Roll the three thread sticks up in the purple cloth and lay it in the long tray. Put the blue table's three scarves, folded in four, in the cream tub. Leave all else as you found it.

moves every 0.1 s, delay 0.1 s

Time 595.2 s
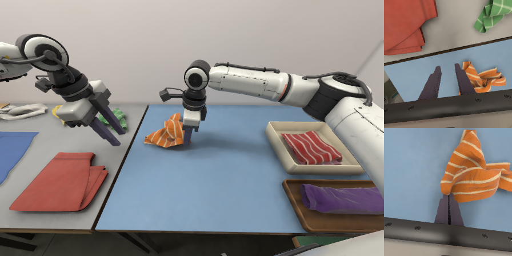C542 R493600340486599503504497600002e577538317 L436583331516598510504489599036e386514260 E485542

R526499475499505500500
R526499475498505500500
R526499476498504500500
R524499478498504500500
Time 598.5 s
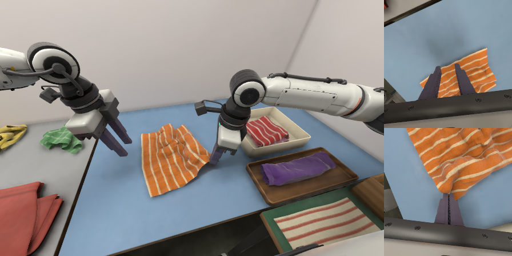C542 R514599320485599503518500598002e598539307 L446587320512599509496491600036e387512260 E485542

L523509475498495501500
L523510476498495502500
L523511476498495502500
L523513477497495501500
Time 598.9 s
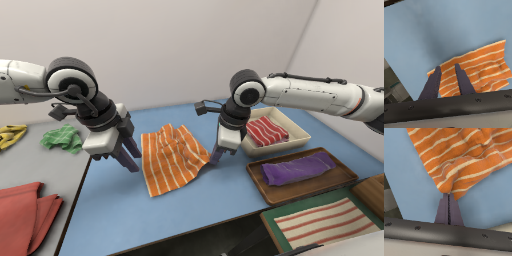C542 R514599320485599503518500598002e598539307 L456591311509599508490493599036e389510262 E485542

L522516479497494500500
L522519480497494501500e515498512
L521520480497495501500e520493512
L517520485498496500500e528476507
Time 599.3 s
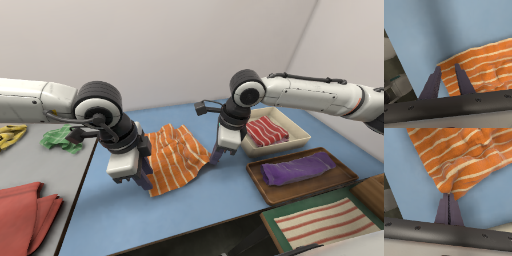C542 R514599320485599503518500598002e598539307 L466598301507600504481497598036e395509266 E485542

L510519490498497500500e533466502
L504516496499498500500e525477501
L500513499e512492501
L499507500
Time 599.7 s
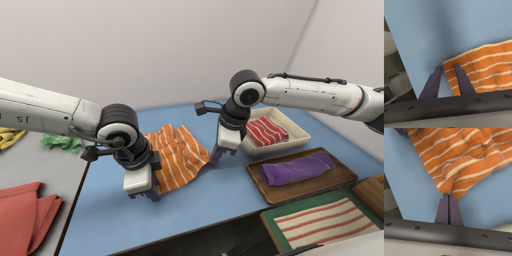C542 R514599320485599503518500598002e598539307 L469607297506600503477499597036e408498269 E485542

hold
hold
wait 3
L500501500
L500502500
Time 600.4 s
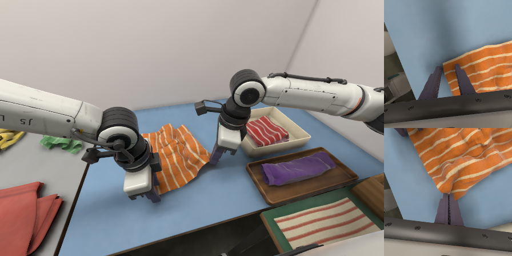C542 R514599320485599503518500598002e598539307 L469607298506600503477499597036e408498269 E485542

hold
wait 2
L500500500500500500497
hold
hold
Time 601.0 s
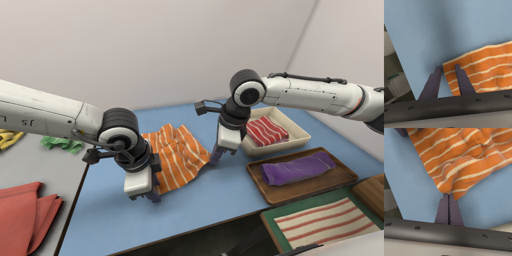C542 R514599320485599503518500598002e598539307 L469608298506600503477499597035e409499269 E485542

L500500500500500500497
hold
L500500499500500500497
hold
